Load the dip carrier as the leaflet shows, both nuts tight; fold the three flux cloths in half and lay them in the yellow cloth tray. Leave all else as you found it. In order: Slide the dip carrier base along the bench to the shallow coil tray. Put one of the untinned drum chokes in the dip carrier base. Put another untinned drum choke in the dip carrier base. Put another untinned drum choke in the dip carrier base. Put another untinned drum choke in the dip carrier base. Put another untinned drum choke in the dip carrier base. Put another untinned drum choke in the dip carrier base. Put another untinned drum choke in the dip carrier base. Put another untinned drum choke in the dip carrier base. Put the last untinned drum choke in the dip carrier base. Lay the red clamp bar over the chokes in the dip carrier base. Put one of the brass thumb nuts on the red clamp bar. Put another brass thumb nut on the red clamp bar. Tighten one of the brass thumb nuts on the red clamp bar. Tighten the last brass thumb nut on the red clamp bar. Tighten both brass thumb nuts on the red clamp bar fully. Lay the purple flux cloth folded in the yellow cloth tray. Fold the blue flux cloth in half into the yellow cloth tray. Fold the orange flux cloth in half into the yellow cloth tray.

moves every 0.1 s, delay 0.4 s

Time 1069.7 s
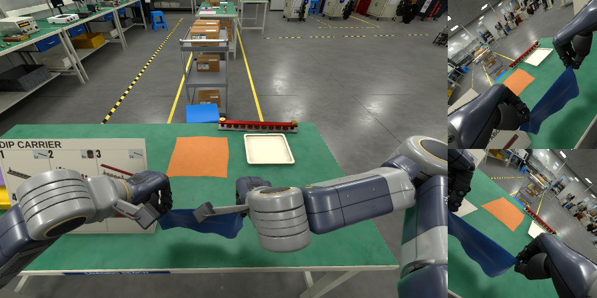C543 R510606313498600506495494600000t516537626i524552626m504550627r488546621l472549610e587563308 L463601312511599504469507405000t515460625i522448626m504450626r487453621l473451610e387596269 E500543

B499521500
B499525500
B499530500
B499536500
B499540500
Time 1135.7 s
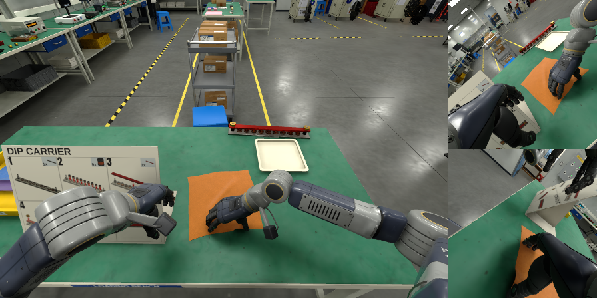C543 R503647321498600501400498501096t515491623i521606624m504606625r487607621l472604602e599593289 L461607309504600501484501401067t515494624i521412625m504412625r487411621l473410609e395605272 E500543

Rt504501500
Rt501501501m500500501
Rt503501500
Rt501501500
Rt502501500
Rt504501501
Rt501501501
Rt504501500m501499501
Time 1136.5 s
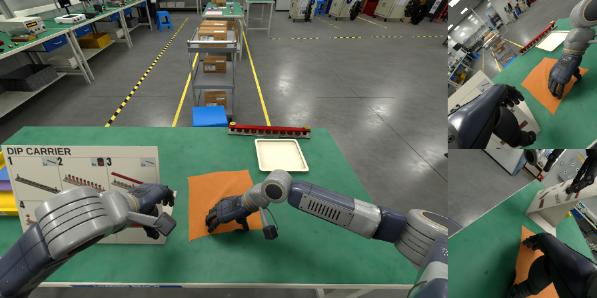C543 R503647320498600501400498501096t515491622i521606624m504607625r487607621l472604602e599593289 L461607309504600501484501401067t515494624i521412625m504412625r487411621l473409609e395605272 E500543

Rt502501500
hold
Rt503501501
Rt501501500
Rt504501500
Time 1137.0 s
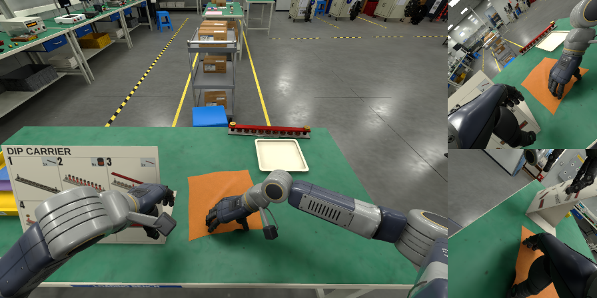C543 R503647321498600501400498501096t515491622i521606624m504606625r487607621l472604602e599593289 L461607309504600501484501401067t515494624i521412625m504412625r487411621l473410609e395605272 E500543

Rt502501500
Rt501501500
Rt503501500
Rt500501500
Rt503501501
Rt500501501
hold
Rt504501500
Rm501500500
Rt502501500m500500499
Rt501501500m500500499
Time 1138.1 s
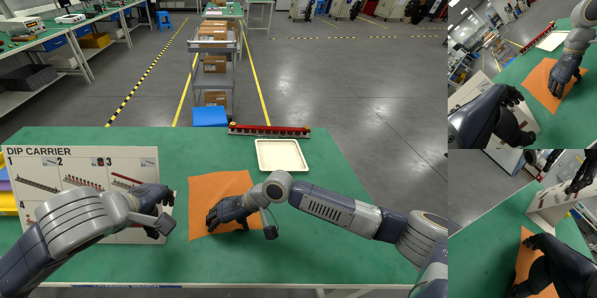C543 R503647321498600501400498501096t515491622i521606624m504606626r487607621l472604602e599593288 L461607309504600501484501401067t515494624i521412625m504412625r487411621l473410609e395605272 E500543

Rt503501500m499500500
Rt500501501m500500501
Rt503501501
Rt501501501
Rt502501500
hold
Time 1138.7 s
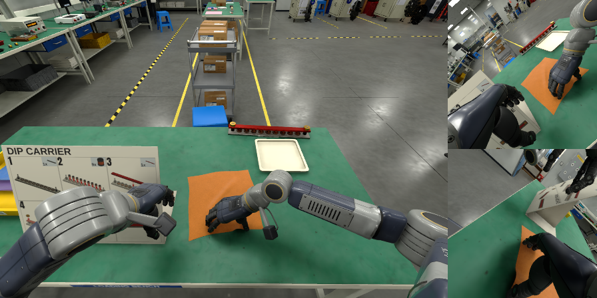C543 R503647320498600501400498501096t515491622i521606624m504606625r487607621l472604602e599593289 L461607308504600501484501401067t515494624i521412625m504412625r487411621l473410609e395605272 E500543

Rt503501500
Rt502501500
Rt504501500m501500500
Rt502507503i500494501m501497500r500496500l500498501
R501498499499502499500t501514503i500484501m500488500r500488500l501491504 L503500499e499496505
R501492499499504499500t500514502r500488500 L507500499e498491510
R501486501499506501500i500490500m500488500r500488500 L511500499e499486516
R503483503499508501500t499499499m500495500r500495500l500493503 L515500499e500482521
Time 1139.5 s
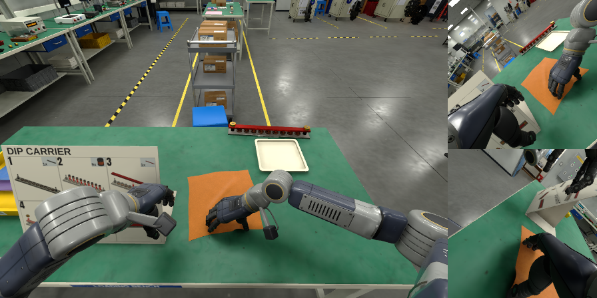C543 R503647321498600501400498501096t515491622i521606624m504606625r487607621l472604602e599593288 L461607309504600501484501401067t515494624i521412625m504412625r487411621l473410609e395605272 E500543

R507486507500511500500t500501499m500495500r500495500l500495503 L519501499500499500500e504479527
R510490512500513500500t500505500i500498500m500499500r500494500l500492502 L522502500e508477530
R512492513499514500500t500512500i500495500m500498500r500498500l500496501 L519504505500499500500e506479524
R512493513500514500500t500501500i501500500m500498500l500499500 L513507510500499500500e501482514
R511493513500514500500t500497500i500502500l500501500 L507510514500499500500e496486505
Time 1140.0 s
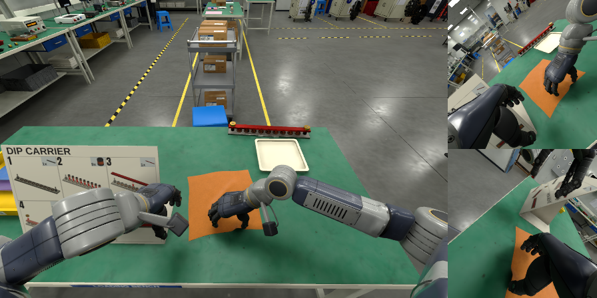C543 R504641321498600499401498512072t515503624i521589625m504592625r487591621l472593607e600591289 L467608308504600501484501401067t515494624i521412625m504412625r487411621l473409609e394599278 E500543

R511492513500514500500 L504511517500498500500e496493501
R511492513500514500500t500497500 L502512518e498499498
R511492513500514500500 L503512519501498500500e500503499
R512493513499515500500 L503512519e501504499
R511493513499515500500 L503512518500499500500e503504500
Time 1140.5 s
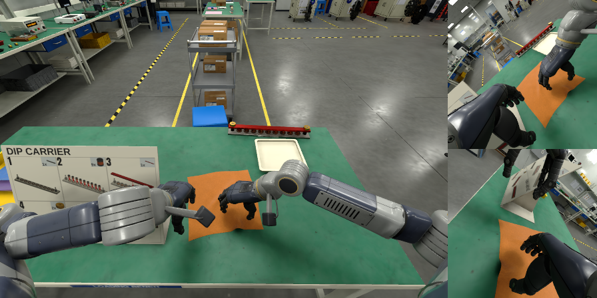C543 R510637329498600499407498538066t515507624i521588625m504589625r487588621l472589609e604589285 L474612314503600500487501401067t515494624i521412625m504412625r487411621l473410609e396589289 E500543

R509496513500514500500 L502513518500498499500
R506500512500514500500 L500514517e503511495
R505503511500514500500 L499514517501499500500e503512494
R504503511500514500500 L499515516e502508496
R504503512500514500500 L499515516500499500500e501505497
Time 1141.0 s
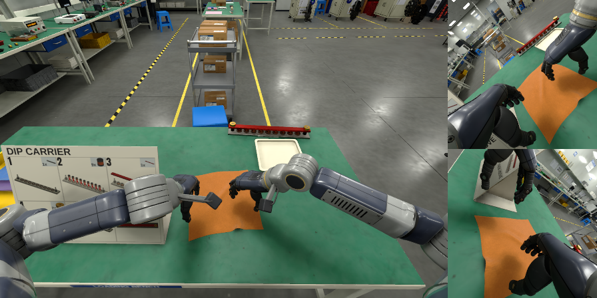C543 R516633337497600499422499562068t515506624i521588625m504589625r487588621l472588609e606588284 L476619325503600500490501401067t515494624i521412625m504412625r487411621l473409609e396589289 E500543

R505503512500514500500 L498515516e501504498
R505503512500514500500 L498515516501499500500e501504498
R504503511500514500500 L498515516e502504499
R504503510500512500500 L499513514500499500500e503504500
R503502509500510500500 L499510512500499500500e503503501
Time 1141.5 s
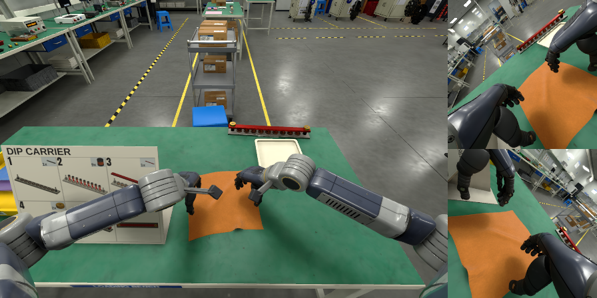C543 R519635344497600499441499581068t515506624i521588625m504589625r487588621l472588609e604591284 L475627334503600500492501400067t515494624i521412625m504412625r487411621l473409609e397594287 E500543

R502501506500508500500 L500507509e502501501
R501501503500505500500 L500505505e501501501
R501501501500503500500 L500503502
R501500500
hold
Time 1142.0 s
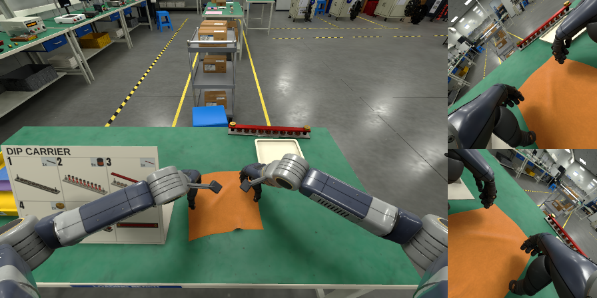C543 R521636350496600499461499592068t515506624i521588625m504589625r487588621l472588609e601593285 L475634343503600500494501400067t515494624i521412625m504412625r487411621l473409609e398596287 E500543

hold
hold
hold
R499500499
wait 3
R500501500 L500501499
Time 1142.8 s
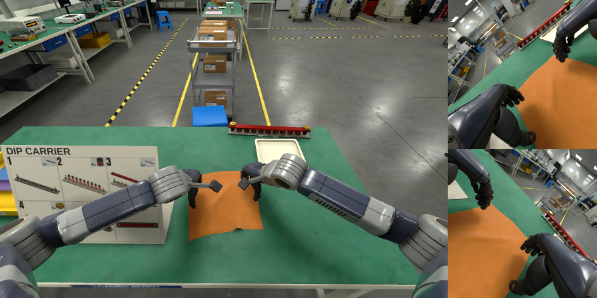C543 R522637351496600499465499594068t515506624i521588625m504589625r487588621l472588609e600594286 L475636344503600501494501400067t515494624i521412625m504412625r487411621l473409609e399596287 E500543

R500503500 L500504500500499500500
R500506499501500499500 L499507500
R500508499 L500509500
R500510500 L500511500
R500511501 L499513500
R500510501 L499512500500500499500
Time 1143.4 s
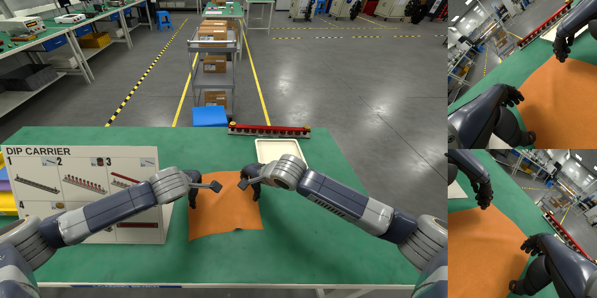C543 R521638351496600500465499594068t515506624i521588625m504589625r487588621l472588609e600594286 L475637344503600501494501400067t515494624i521412625m504412625r487411621l473409609e399597287 E500543

R500508500 L500510500
R500506499e500500499 L500507500
R500504499e500499500 L500505500
R500502500501500500500
hold
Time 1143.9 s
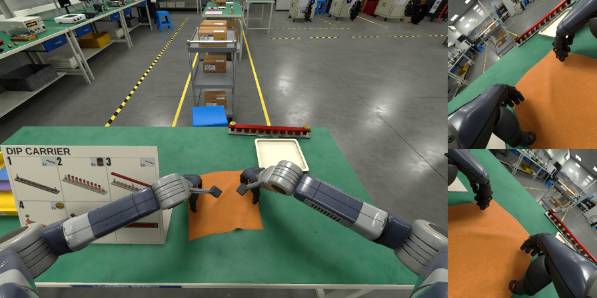C543 R521644352497600500465499594068t515506624i521588625m504589625r487588621l472588609e599597285 L474643345504600500495501400067t515494624i521412625m504412625r487411621l473410609e399600284 E500543

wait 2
R500500499 L500500499
R500501499 L500502499
L500504499
R500501499 L500504499
R500502499 L500504499
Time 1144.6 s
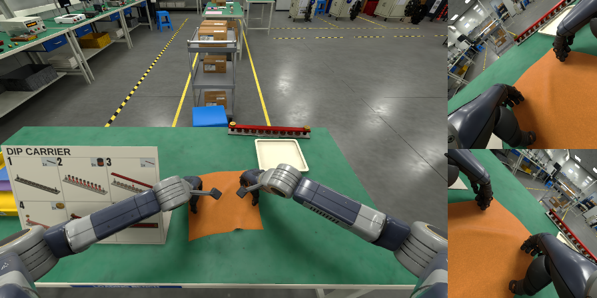C543 R521646352497600501465498594068t515506624i521588625m504589625r487588621l472588609e599598284 L475646345504600500495501400067t515494624i521412625m504412625r487411621l473410609e400601284 E500543

hold
R500502499
Lm500499500
Lm500499501
R500503500 L500503499t500499501m500498501
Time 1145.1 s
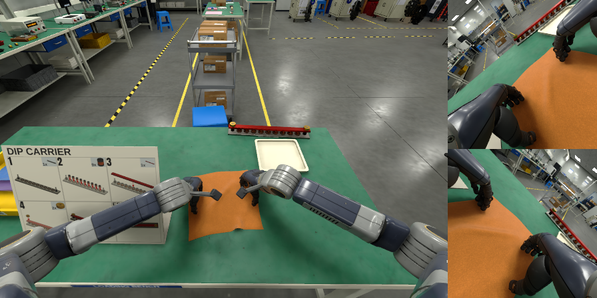C543 R521646352497600501465498594068t515506624i521588625m504589625r487588621l472588609e599598284 L475647345504600501495501400067t515495624i521412625m504413625r487411621l473409609e400601283 E500543

hold
hold
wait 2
R500502499t500506500i500495500m500495500r500495500l500494500 Lt500497499i500506500m500505500r500505500l500505500
L499503499
Ri500495500m500495500r500495500l500495500 Li500505500r500505500l500504500
